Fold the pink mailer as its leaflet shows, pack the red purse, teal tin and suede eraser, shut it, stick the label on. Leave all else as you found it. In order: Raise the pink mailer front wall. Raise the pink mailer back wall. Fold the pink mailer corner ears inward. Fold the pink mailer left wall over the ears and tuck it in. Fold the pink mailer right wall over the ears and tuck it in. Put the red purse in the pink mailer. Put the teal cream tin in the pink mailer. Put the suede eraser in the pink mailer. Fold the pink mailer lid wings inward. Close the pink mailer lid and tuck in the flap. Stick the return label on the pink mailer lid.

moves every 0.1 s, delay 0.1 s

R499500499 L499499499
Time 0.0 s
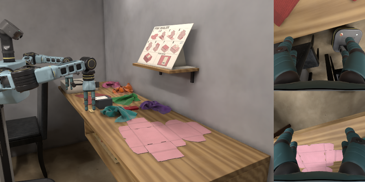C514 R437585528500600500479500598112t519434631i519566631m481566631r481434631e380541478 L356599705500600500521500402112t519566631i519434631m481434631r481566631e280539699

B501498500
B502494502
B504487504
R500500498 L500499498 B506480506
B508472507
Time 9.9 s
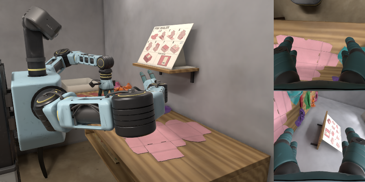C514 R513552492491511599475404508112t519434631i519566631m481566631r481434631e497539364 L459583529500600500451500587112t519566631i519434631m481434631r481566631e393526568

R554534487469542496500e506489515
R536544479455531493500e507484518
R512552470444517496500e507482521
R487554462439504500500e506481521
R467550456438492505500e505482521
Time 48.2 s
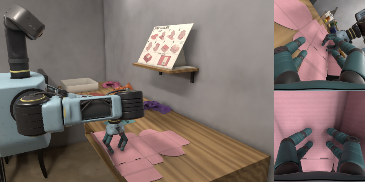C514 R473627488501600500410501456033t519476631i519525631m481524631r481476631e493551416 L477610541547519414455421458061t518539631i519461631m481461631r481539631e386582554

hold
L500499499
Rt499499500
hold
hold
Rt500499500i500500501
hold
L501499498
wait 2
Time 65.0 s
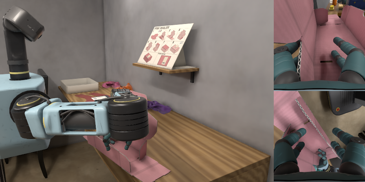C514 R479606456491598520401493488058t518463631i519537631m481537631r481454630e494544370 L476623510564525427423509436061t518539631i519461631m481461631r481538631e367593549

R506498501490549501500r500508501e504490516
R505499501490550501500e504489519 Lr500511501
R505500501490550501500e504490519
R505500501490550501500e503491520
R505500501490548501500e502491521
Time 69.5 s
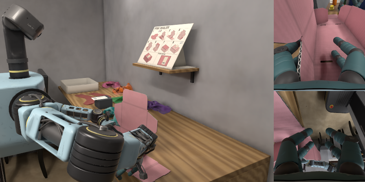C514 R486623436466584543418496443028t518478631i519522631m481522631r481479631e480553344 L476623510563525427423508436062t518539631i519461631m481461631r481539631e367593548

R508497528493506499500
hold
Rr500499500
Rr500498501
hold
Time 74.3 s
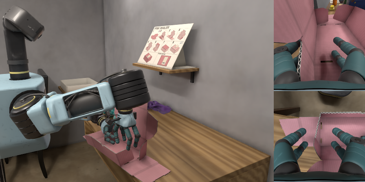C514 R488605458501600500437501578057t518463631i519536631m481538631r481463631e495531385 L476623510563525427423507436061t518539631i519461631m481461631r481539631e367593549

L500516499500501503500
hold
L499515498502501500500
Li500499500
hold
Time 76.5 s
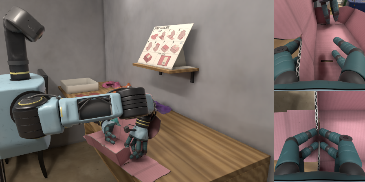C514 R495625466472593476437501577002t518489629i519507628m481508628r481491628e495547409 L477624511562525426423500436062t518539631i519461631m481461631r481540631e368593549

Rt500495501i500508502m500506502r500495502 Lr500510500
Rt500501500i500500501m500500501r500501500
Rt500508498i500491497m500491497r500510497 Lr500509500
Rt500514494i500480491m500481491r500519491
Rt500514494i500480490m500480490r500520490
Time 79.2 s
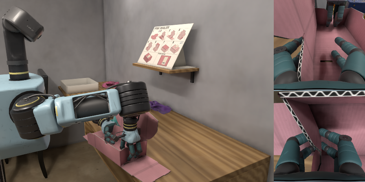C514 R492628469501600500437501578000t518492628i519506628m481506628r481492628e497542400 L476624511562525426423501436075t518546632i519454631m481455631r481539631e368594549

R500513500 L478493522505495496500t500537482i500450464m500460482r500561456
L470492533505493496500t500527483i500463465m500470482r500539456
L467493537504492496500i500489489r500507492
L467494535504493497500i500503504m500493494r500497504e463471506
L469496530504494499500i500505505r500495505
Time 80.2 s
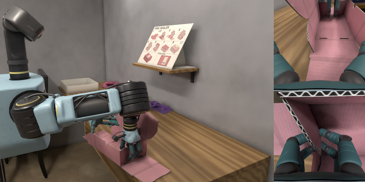C514 R492628469501600500437501578000t518492628i519506628m481506628r481492628e497542400 L458620527570533436431511429112t518592615i519406613m481407614r481595613e348576554

L484503495507505512500
L485503495507505512500
L485503494507505512500
L489504492507504512500
L494504489508504512500
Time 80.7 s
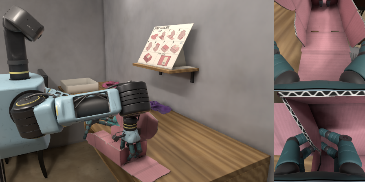C514 R492628469501600500437501578000t518492628i519506628m481506628r481492628e497542400 L451622525559550437425506434112t518592615i519407614m481407614r481595613e347568556

L504505483508503511500
L513505478509501509500
L515504480507500507500
L513503485505500504500
L508501492503500502500
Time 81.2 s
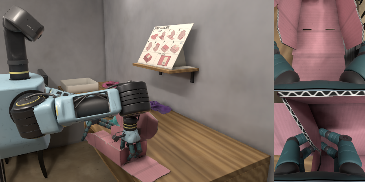C514 R492628469501600500437501578000t518492628i519506628m481506628r481492628e497542400 L452624518549565441422502437112t518592615i519407614m481407614r481595613e351571557

Lt501503498
hold
Lt500502498
hold
hold
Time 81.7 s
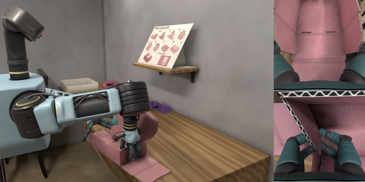C514 R492628469501600500437501578000t518492628i519506628m481506628r481492628e497542400 L453624516548567443422502438112t519596612i519407614m481407614r481595613e353573557

Lt500499501
hold
L502502501
hold
L502502501
Lt500499501
hold
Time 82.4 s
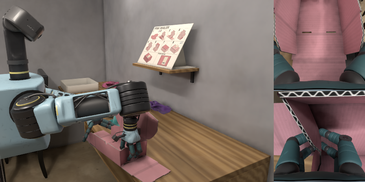C514 R492628469501600500437501578000t518492628i519506628m481506628r481492628e497542400 L453624516548567443422502437112t519595612i519407614m481407614r481595613e353573557

hold
L501501501i500512508m500512508r500488508
L500500501500500501500i500513509m500513509r500486509
L500499502i500513508m500513508r500487508
L500498502i500512507m500511507r500488507
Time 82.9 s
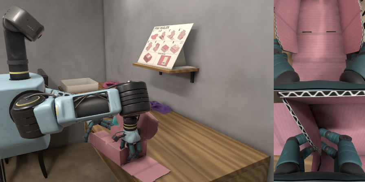C514 R492628469501600500437501578000t518492628i519506628m481506628r481492628e497542400 L453624517547567443422502437112t519595612i519416620m481416621r481584620e353573557

L500498502i500496497m500510506r500488508
L500498501m500513508r500488508
L500498501501500500500m500513506r500489506
L500498501m500512504r500503498
L501498502m500511502
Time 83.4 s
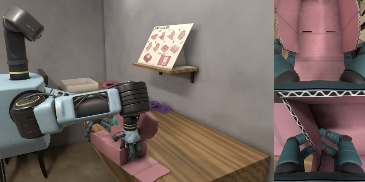C514 R492628470501600500437501578000t518492628i519506628m481506628r481492628e497542400 L453623517547568443422502437112t519594613i519415619m481433630r481570629e353572557

L500497502m500514501
L500497501500500501500i500501500m500507501r500499500
L500498501t500495504i500509506m500508503r500487506
L500498501t500491508i500518510m500517504r500476509
L500498501t500495505i500510506m500509503r500486506
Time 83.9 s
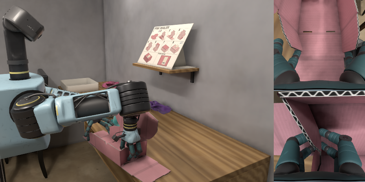C514 R492628470501600500437501578000t518492628i519506628m481506628r481492628e497542400 L452622518547568444422502437112t519592615i519419622m481445633r481570628e352571557

Lt500495503i500506502m500504499
Lt500497501i500501500r500498501
Lm500500499
Lt500497501i500502501m500502499r500496501
Lt500496502i500504502m500504500r500495502
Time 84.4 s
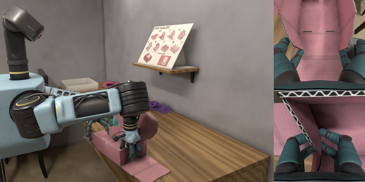C514 R492628470501600500437501578000t518492628i519506628m481506628r481492628e497542400 L452621518547568444422502437112t519585620i519428626m481452633r481561632e352570557

Lt500496502r500495502
Lt500496502i500504502m500504500r500495501
Lt500494503i500506503m500506499r500492500
Lt500493504i500507504m500507499r500491500
Lt500494503i500506503m500507499r500492500
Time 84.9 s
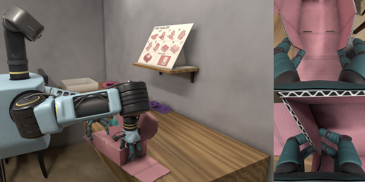C514 R492628470501600500437501578000t518492628i519506628m481506628r481492628e497542400 L452621518547568444422502437112t519577624i519434630m481456632r481555633e352570557

Lt500495503i500506503m500506499r500493500
Lt500496502i500506502m500506499r500494499
Lt500495503i500508503m500506500r500493500
Lt500494503i500511504m500507500r500491500
Lt500493503i500512503m500508499r500490500
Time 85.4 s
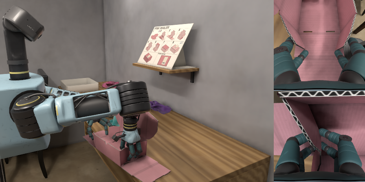C514 R492628470501600500437501578000t518492628i519506628m481506628r481492628e497542400 L452621518547568444422502437112t519569628i519439632m481465631r481547633e352570557

Lt500487505i500519500m500514497r500484498
Lt500487505i500519500m500514497r500484498
L502501499t500488503i500517499m500512497r500485497
L508500492502500501500t500491501i500512499m500508498r500490498
L515499483503500502500t500489500i500511498m500509498r500491498
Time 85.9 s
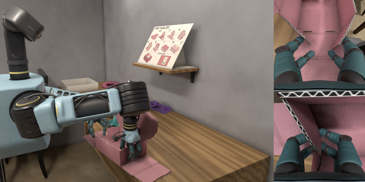C514 R492628470501600500437501578000t518492628i519506628m481506628r481492628e497542400 L452621518547568444422502437080t519555634i519458634m481481628r481528631e352570557

L521498476504500504500t500490499i500510498m500508499r500492498
L524497473505500504500t500496498i500502498m500502501r500498500
L525497473506500505500t500497498i500501498m500501501r500499500
L524497473506499505500t500495498i500497499m500476504r500514502
L523498474506499505500i500496500m500475503r500515502
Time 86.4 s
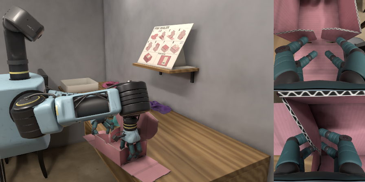C514 R492628470501600499437501578000t518492628i519506628m481506628r481492628e497542400 L459621510543573447422502438061t518545632i519467631m481488628r481522629e361578557

L519499477505499504500t501498500i500494501m500477503r500515502
L505500496500500500500t501502501i500493501m500486501r500510501
L488500517494500495500t500503500i500494500m500492500r500507500
L472499537492500493500t500503500i500494500m500494500r500505500
L462498547492500493500r500504500
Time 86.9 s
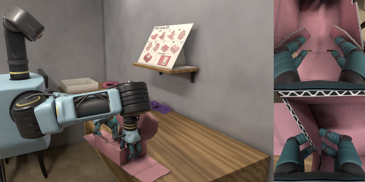C514 R492628469501600500437501578000t518492628i519506628m481506628r481492628e497541400 L462620506542575448422501438065t519542631i519461631m481460632r481540632e368582555

L460496551494500494500t500502500i500496500m500497500r500503500
L462495549495500496500t500503500i500495500m500496500r500505500
L473496536
L485498521
Li500499500
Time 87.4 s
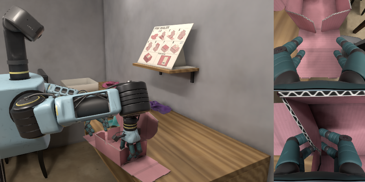C514 R492628470501600500437501578000t518492628i519506627m481506628r481492628e497542400 L448619523547567443422502437075t519546631i519455631m481455632r481545632e349564558

L500501503500500500500
L501501501
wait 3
Lt500503500i500497500m500496500r500503500
Lt500510501i500490501m500490501r500509501
Lt500516500i500485500m500484500r500516500
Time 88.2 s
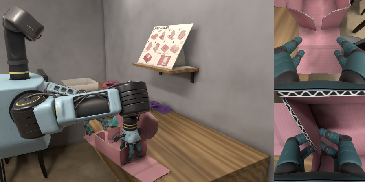C514 R492628470501600500437501578000t518492628i519506627m481506628r481492628e497542400 L447618525547567443422502437079t519548631i519453631m481453632r481547632e347562558

Lt500516499i500486500m500485499r500515499
Lt500510499i500488499m500488499r500512499
hold
hold
hold
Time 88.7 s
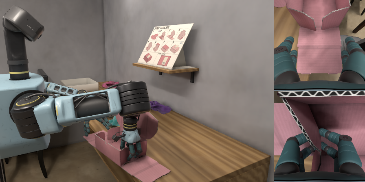C514 R492628470501600500437501578000t518492628i519506627m481506628r481492628e497542400 L447618525547567443422502437112t519566631i519434631m481434631r481566631e347562558

R500514500 L498500501505508493500t500494500i500506500m500506500r500494500
L494500503511516486500t500488500i500512500m500512500r500488500
L492500504516523480500t500488500i500512500
L491500505518526478500t500489499i500511499m500510499r500490499
L491500504519527478500t500489499i500511499m500510499r500490499
L491500505519527477500t500488493i500512496m500511499r500489499
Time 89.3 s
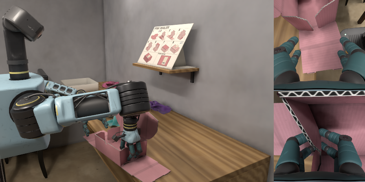C514 R492628470501600500437501578000t518492628i519506627m481506628r481492628e497542400 L444618526548567443414524456089t519552631i519447631m481446631r481554631e346558558

L491500505519527477500t500487487i500513489m500512492r500488492
L490500505519527477500t500494491i500508491m500513487r500487487
L490500505519527477500t500496493i500505492m500506491r500494491
L490500505519527477500i500504494m500505492r500495492
L491500505519527477500t500496499i500505499m500503501r500497501
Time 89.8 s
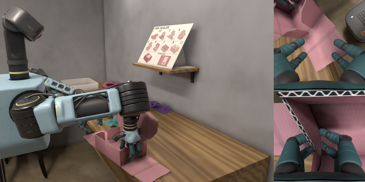C514 R492628470501600500437501578000t518492628i519506627m481506628r481492628e497542400 L440618527548566443418558498059t519537620i519462622m481463621r481537621e344551557

L491500505519527477500t500499500i500502498m500502498r500498498
L491501505519526478500
L492504505518525479500
L493514505514520484500
L495524505509514489500
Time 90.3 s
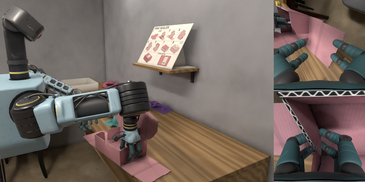C514 R492628470501600500437501578000t518492628i519506627m481506628r481492628e497542400 L436618529548566442446574540053t519535618i519465618m481465619r481535619e343546556

L496531504
L498531503
L499523502
L500514501501500500500
hold
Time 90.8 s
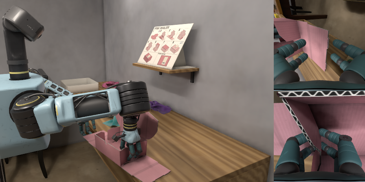C514 R492628470501600500437501578000t518492628i519506627m481506628r481492628e497542400 L434627531548566442459575552053t519535618i519465618m481465618r481535618e344552557

hold
hold
hold
L507504493
L514506486
L520504478
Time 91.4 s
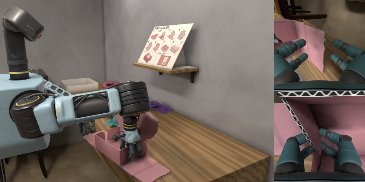C514 R492628470501600500437501578000t518492628i519506627m481506628r481492628e497542400 L434629530548566442459575552053t519535618i519465618m481465618r481535618e344553557

L523496475499500499500
L522481477496500497500
L520466482493500495500
L519456487490500492500
L519453490488500490500
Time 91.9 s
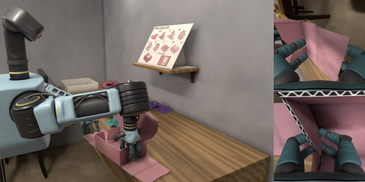C514 R492628470501600500437501578000t518492628i519506627m481506628r481492628e497542400 L442626522549563440461577550053t519535618i519465618m481465618r481535618e346559557

L522454490486500488500
L526455489485500487500t500500499r500500499
L530458485484500487500
L533462479484500488500r500499499
L534468473485500488500r500499499e516534499
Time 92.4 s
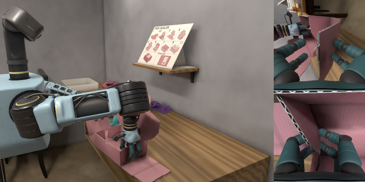C514 R492627470501600500437501578000t518491628i519505627m481505627r481491628e497542400 L450607517557544431473590535054t519535618i519465618m481465618r481536618e347560558

L534474468485500488500e519537498
L530483467488500490500
L527490470490500492500r500501500
R500514499 L524496472493500494500
L520500477495500496500
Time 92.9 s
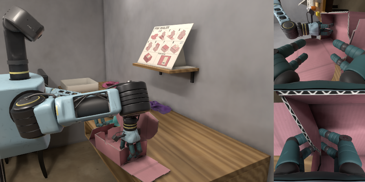C514 R492628470501600499437501578000t518492627i519505627m481506627r481492628e497542401 L462597506562522424487597518053t519535617i519465618m481465618r481534617e354573557

L507505493496499497500
L493511511496499497500t500501501
L483519522e479506491
L480525525e479509489
L486530518502500502500t500501500e487509491
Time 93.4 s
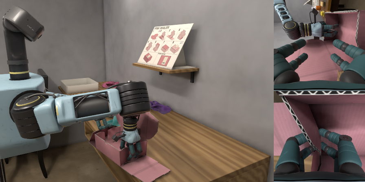C514 R492628470501600500437501578000t518492627i519505627m481506627r481492628e497542401 L464599504563515424492599512054t519535618i519465618m481465618r481535617e354579555

L494530508507500506500
L503523497514501512500
L509514490520500517500
L510508488525500521500t500506500r500503501
L509505490528500523500t500507501r500504502
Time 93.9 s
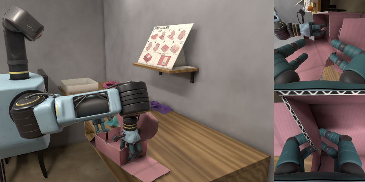C514 R492628470501600500437501578000t518492627i519505627m481506627r481492628e497542401 L461608507561525425486597520049t519531617i519465618m481465618r481532617e354579554

L508505492530500524500t500507501r500504502
L508507494531499524500t500507500
L508508496531498524500t500507500
L508508497531498524500r500500499
L508510497531499524500r500499499
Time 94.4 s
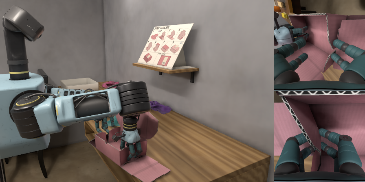C514 R492628470501600500437501578000t518492627i519505627m481506627r481492628e497542401 L463612503544571444457571556054t519535618i519465618m481465618r481536619e368576558

L507512497530499524500t500504500
L506513497529499522500
L504515497527500521500e561493485
L503518498524500519500e553492484
L503520498521500517500t500503499e546493483
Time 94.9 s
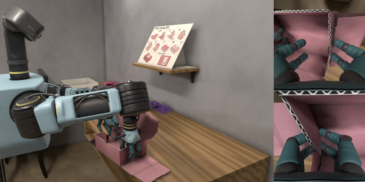C514 R492628470501600500437501578000t518492627i519505627m481506627r481492628e497542401 L465616502520595475441532574055t519536618i519465618m481465618r481535618e392577555

L502517499516500513500
L502511499510500508500t500500499
L501506500505500504500
Lt500499500
Lt500500501r500501501
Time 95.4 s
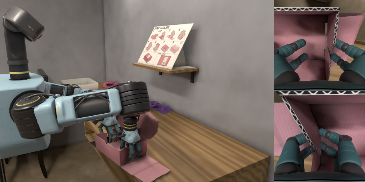C514 R492628470501600500437501578000t518492627i519505627m481506627r481492628e497542401 L465622502501600499438501578054t519535618i519465618m481465618r481535617e405575550

Lt500500501
Lt500501500
hold
L501500499499500498500
L506497495493501490500
R500515499 L511494490485501481500r500499500
L516496487479502473500
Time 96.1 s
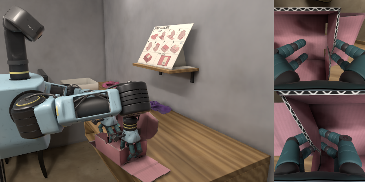C514 R492628470501600500437501578000t518492627i519505627m481506627r481492628e497542401 L465622502502600499438502578054t519535618i519465618m481465618r481536618e405575550

L520500486476502470500
L526503487477503469500
L532505490479503471500
L534503496485503479500r500500499
L530500501
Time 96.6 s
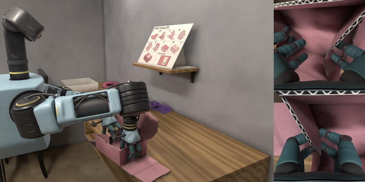C514 R492628470501600500437501578000t518492627i519505627m481506627r481492628e497542400 L474621496538588470450547573054t519535618i519465618m481465618r481535618e390580554

L513489501496501494500
L494476500
L483460501499500500500
L479450504498500502500
L470456512495500506500
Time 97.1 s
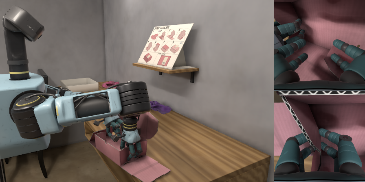C514 R492628470501600500437501578000t518492627i519505627m481506627r481492628e497542401 L478615495546580463457557570054t519535618i519465618m481465618r481535618e388580555

L460471519493500508500
L456492523493500509500
L459510521493500508500
L473530515495501506500
L488544508
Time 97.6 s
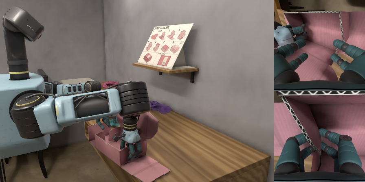C514 R492628470501600500437501578000t518492627i519505627m481506627r481492628e497542400 L464605502540581457452558565054t519535618i519465618m481465618r481535617e375573560

L505544499
L518536491500500502500e519517493
L526524479499500503500e533519491
L528515469497500505500
L522508462495500507500
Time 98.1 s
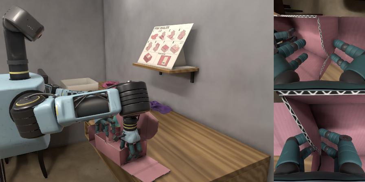C514 R492628470501600500437501578000t518492627i519505627m481506627r481492628e497542401 L464619501536581454450558564054t519535618i519465618m481465618r481535617e375577558

L513505459495500507500
L503502462496499505500
L497499470
L499488490
L504474509500500500500
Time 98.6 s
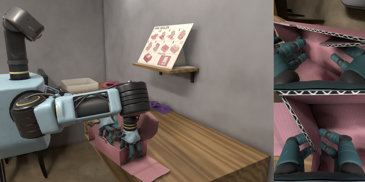C514 R492628470501600500437501578000t518492627i519505627m481506627r481492627e497542401 L469621487531581450445558561054t519535618i519465618m481465618r481535617e387583553

L505457519501500499500
L501446523501500497500
L487453530500500495500t500499500
L473466539499500494500
L460481548498500493500t500499500
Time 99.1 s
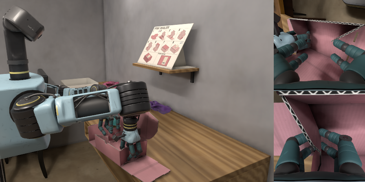C514 R492628470501600500437501578000t518492627i519505627m481506627r481492627e497542401 L468606492533581451446559561054t519535618i519465618m481465618r481535617e386577557

L453490553497500492500t500501500
L452495552497500492500t500501500
L456496547498500493500
L470497533499500495500
L484499519
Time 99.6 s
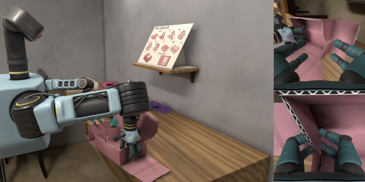C514 R492628470501600500437501578000t518492627i519505627m481506627r481492628e497542400 L451600511542575448453566558054t519535618i519465618m481465618r481535617e356563560

hold
hold
hold
hold
hold
hold
